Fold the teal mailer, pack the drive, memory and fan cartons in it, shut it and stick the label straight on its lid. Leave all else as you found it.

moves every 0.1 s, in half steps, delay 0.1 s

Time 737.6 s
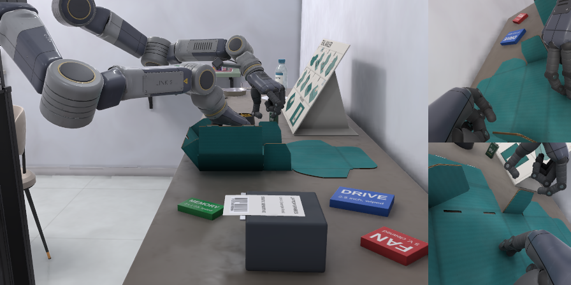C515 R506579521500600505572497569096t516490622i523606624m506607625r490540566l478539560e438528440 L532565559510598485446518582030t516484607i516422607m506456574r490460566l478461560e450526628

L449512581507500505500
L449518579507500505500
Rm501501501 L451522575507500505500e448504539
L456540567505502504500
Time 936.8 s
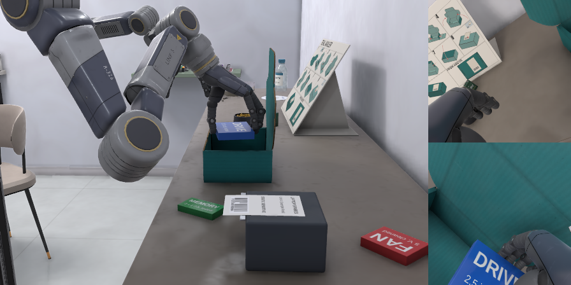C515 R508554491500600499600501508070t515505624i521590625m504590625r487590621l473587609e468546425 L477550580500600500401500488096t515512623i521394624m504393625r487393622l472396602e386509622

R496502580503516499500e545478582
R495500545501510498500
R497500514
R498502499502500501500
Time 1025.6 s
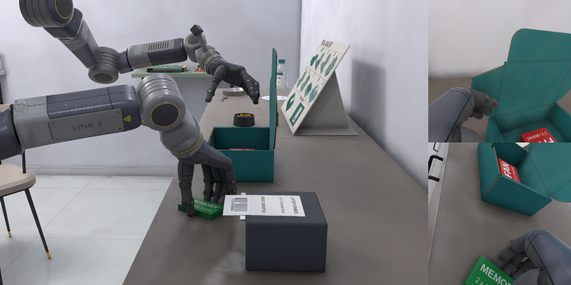C515 R491579444500600500557500582038t516519624i521573626m504572625r487571621l472590609e410539397 L508546544493567426402511518096t516512623i521394624m504393625r487393622l472396602e414533607

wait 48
Rm501495499r499499500
hold
hold
hold
hold
hold
hold
hold
hold
hold
hold
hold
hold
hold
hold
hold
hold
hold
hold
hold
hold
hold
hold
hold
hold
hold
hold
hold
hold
Rt501512498i500494499r500498499
hold
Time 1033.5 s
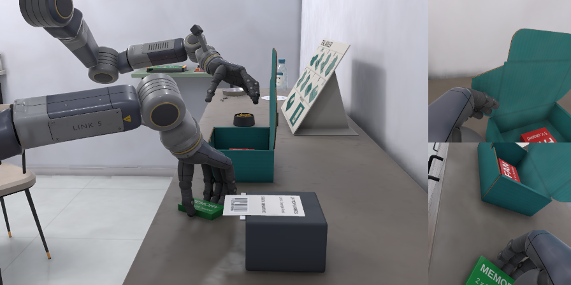C515 R491579444500600500557500582038t515519624i521572626m504572626r487572622l472590609e410539397 L508546544493567426402511518096t516512623i521394624m504393625r487393622l472396602e414533607

hold
hold
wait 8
Rt499512498r500499500
hold
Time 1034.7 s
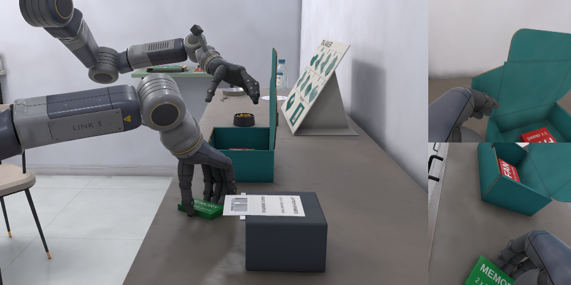C515 R491579444500600500557500582038t516519624i521573626m504572626r487571621l472590609e410539397 L508546544493567426402511518096t516512623i521394624m504393625r487393622l472396602e414533607

hold
hold
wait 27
R504476501
R503446503
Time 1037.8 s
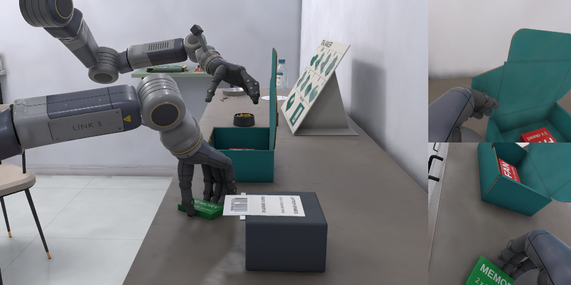C515 R491579444500600500557500582038t516519624i521572626m504572626r487572621l472590609e410539397 L508546544493567426402511518096t516512623i521394624m504393625r487393622l472396602e414533607

R505422509500504500500
R507412520500508500500
R516428547499520502500e522472489
R522454573499532502500e529480503
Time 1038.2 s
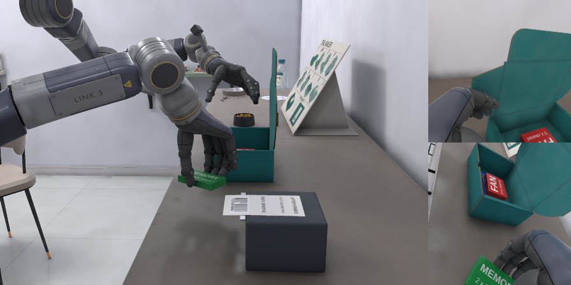C515 R492563446501600500559500580038t516519624i521572626m504572626r487572621l472590609e413534395 L508546544493567426402511518096t516512623i521394624m504393625r487393622l472396602e414533607

R528478586500538500500t498512498m500495498r501499500e532490517
R529492589500540500500
R527500590500542500500
R527502590500542500500
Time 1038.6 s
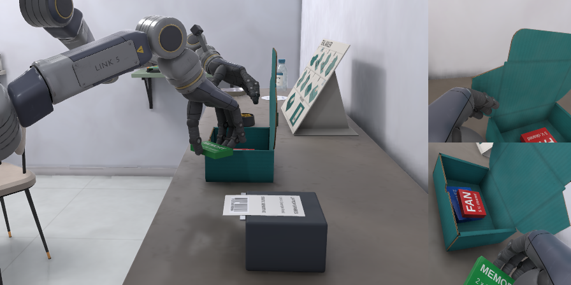C515 R497556463500600499579500562038t515519624i521572626m504572625r488572622l472590609e424530400 L508546544493567426402511518096t516512623i521394624m504393625r487393622l472396602e414533607

R528500591502540501500
R529500589503540499500e546488557
R529500589501542498500e546482563
R527500590500542500500t501512498e544480573
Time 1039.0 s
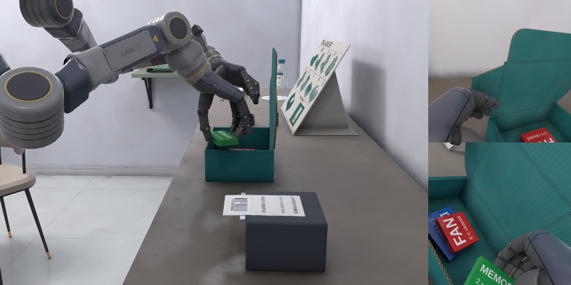C515 R502555483500600500594500534038t515519624i521572626m504572625r488572622l472590609e436528414 L508547544493567426402510518096t516512623i521394624m504393625r487393622l472396602e414533607

R527500590500540500500e540478583
R527500588500540500500e534476587
R524500574500534500500e524476576
R518502557500526500500e514482557
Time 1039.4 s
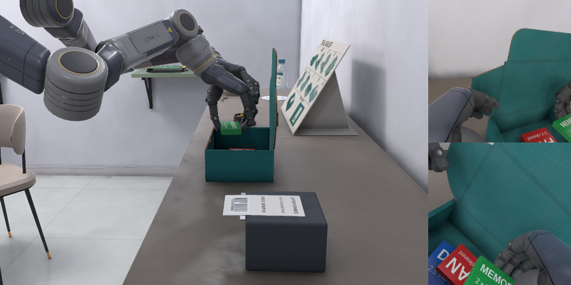C515 R507555502500600500600500504038t515519624i521572626m504572625r488572622l472590609e446522435 L508547544493567426402510518096t516512623i521394624m504393625r487393622l472396602e414533607

R513502533501514498500e506490524
hold
hold
hold
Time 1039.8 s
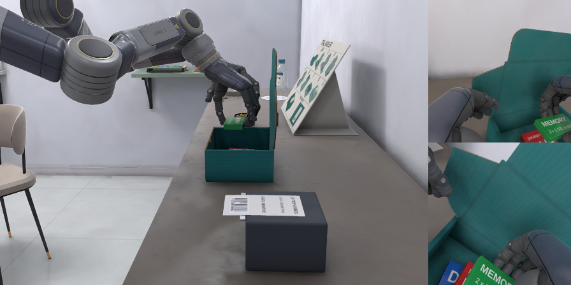C515 R510554510500600500600500491038t515519624i521572626m504572625r488572622l472590609e448519445 L508546544493567426402511518096t516512623i521394624m504393625r487393622l472396602e414533607

hold
hold
hold
hold
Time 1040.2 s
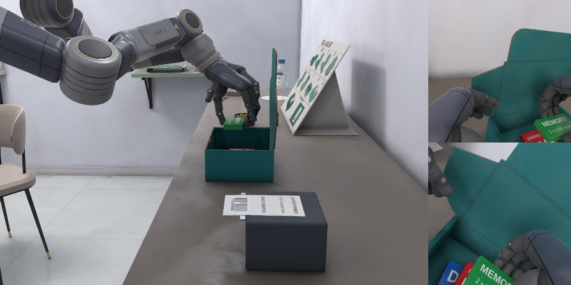C515 R510554510500600500600500492038t515519624i521572626m504572625r488572622l472590609e448519445 L508546544493567426402511518096t516512623i521394624m504393625r487393622l472396602e414533607

hold
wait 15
Rt502512498
hold
hold
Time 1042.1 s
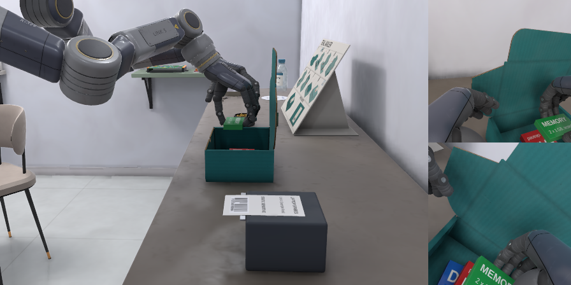C515 R510554510500600500600500492038t516519624i521572626m504572625r488572622l472590609e448519445 L508546544493567426402511518096t516512623i521394624m504393625r487393622l472396602e414533607

hold
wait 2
Rt499512498
hold
hold
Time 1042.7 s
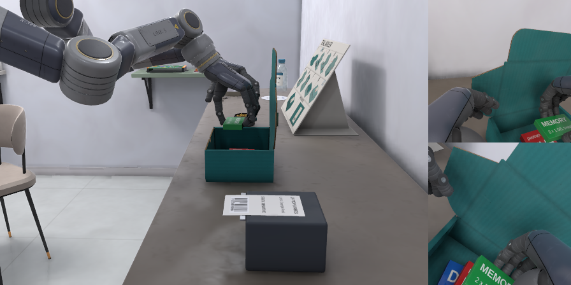C515 R510554510500600500600500492038t517519624i521572626m504572625r488572622l472590609e448519445 L508546544493567426402511518096t516512623i521394624m504393625r487393622l472396602e414533607

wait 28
Rt498512498m500496499
hold
hold
hold
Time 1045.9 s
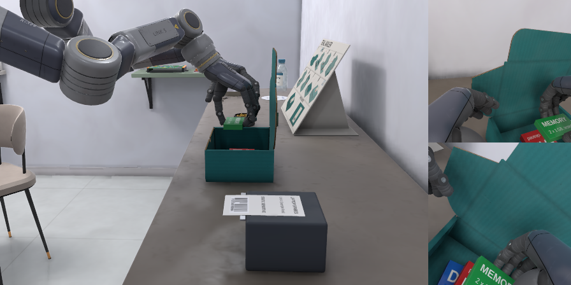C515 R510554510500600500600500492038t515519624i521572626m504572625r488572622l472590609e448519445 L508546544493567426402511518096t516512623i521394624m504393625r487393622l472396602e414533607

hold
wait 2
R508514501499498502500
R513528499t501512498
R515540500500498500500
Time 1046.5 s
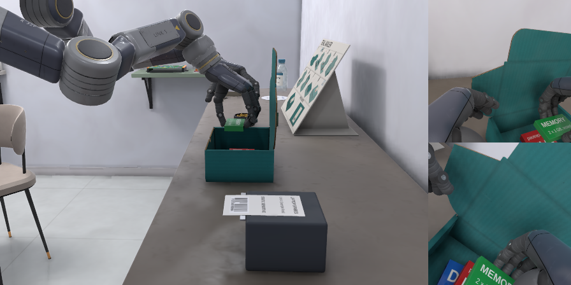C515 R510556509500600500600500492038t515519624i521572626m504572625r488572622l472590609e448519445 L508546544493567426402511518096t516512623i521394624m504393625r487393622l472396602e414533607

R513546499500496500500
R508550501
R506550502
R505542504
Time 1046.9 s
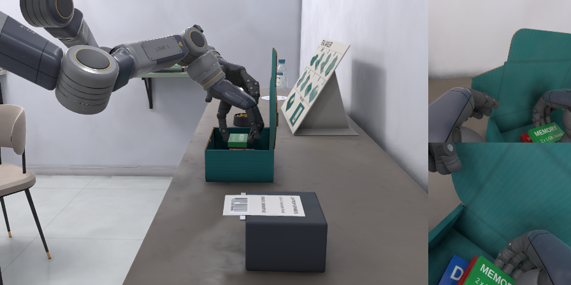C515 R512566509500600500600500494038t516519624i521572626m504572625r488572622l472590609e446523445 L508546544493567426402510518096t516512623i521394624m504393625r487393622l472396602e414533607

R504534501
R503520503
hold
hold
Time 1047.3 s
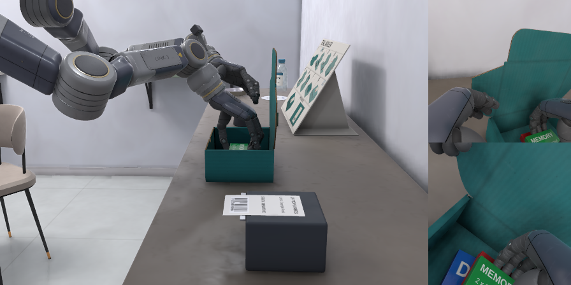C515 R512571509500600500600500494038t516519624i521572625m504572625r488572622l472590609e445526445 L508546544493567426402511518096t516512623i521394624m504393625r487393622l472396602e414533607

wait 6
Rt500511498i500495499
Rt500505500i500497500m500498500r500499500
R504506501t500499500i500501500m500501500r500501500
Rt500498500i500502500m500502500r500502500l500502499
R504500501t500498500i500503500m500503500r500503500l500503499
R504478501t500497500i500504500m500504500r500504500l500504498
R506452502t500495500i500507500m500507500r500508500l499506498e511478483
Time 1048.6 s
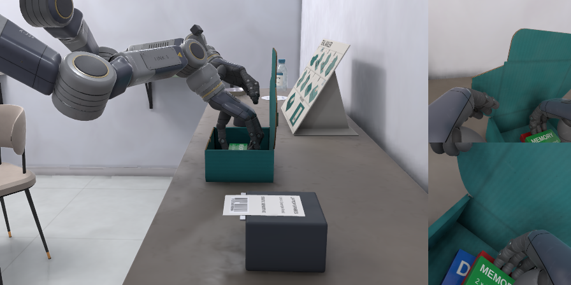C515 R511570509500600500600500494043t516516625i521574626m504574625r488574622l473590609e445526445 L508546544493567426402511518096t516512623i521394624m504393625r487393622l472396602e414533607

R505442504t500497500l500503499e514472482
R505444504r500504500l500501500
R506468502l500497501
Rl500495502
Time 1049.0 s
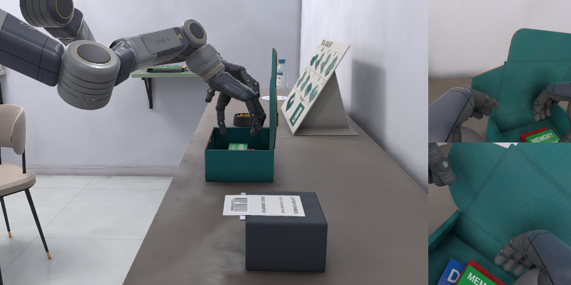C515 R512558509500600500600500494053t515512625i521581626m504581625r488581622l473594607e447520445 L508547544493567426402511518096t516512623i521394624m504393625r487393622l472396602e414533607

Rl500495501
Rl500495501
Rl499498500
Rl499499500
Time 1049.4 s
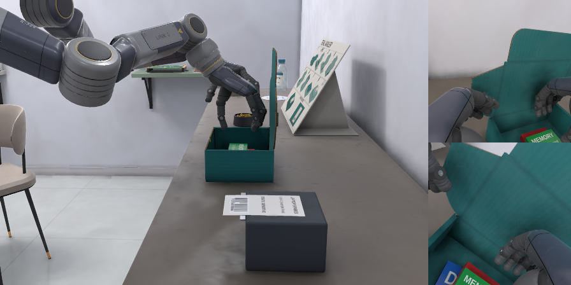C515 R512557509500600500600500494054t515512625i521581626m504581625r488582622l472586609e448520445 L508546544493567426402511518096t516512623i521394624m504393625r487393622l472396602e414533607

Rl500498500
Rl501497500
hold
hold
hold
R503502503
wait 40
R504494501497500490500t500497500i500503500m500503500r500503500l500504500 L504506500t499488502i500510502m500506500r500506500l500504502
R504484500497500480500 L505510498t499482502i500517502m500512500r500512500l500509505
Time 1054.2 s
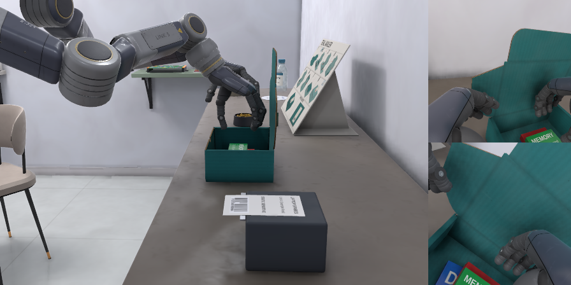C515 R512557509500600500600500494054t515512625i521581626m504581625r488582622l473583609e448520445 L508546544493567426402511518096t516512623i521394624m504393625r487393622l472396602e414533607

R506476496498502473500l500502500 L506512496i500514501m500512500r500511500e496494505
R504470495498502467500 L509512495t500489500i500510500m500512500r500511500l501506503
R504468495497500464500 L509512495t500497500i500502500m500511500r500511500l501509503
R503470497497500464500 L507514492t500497500i500503500m500505500r500504500l500509502
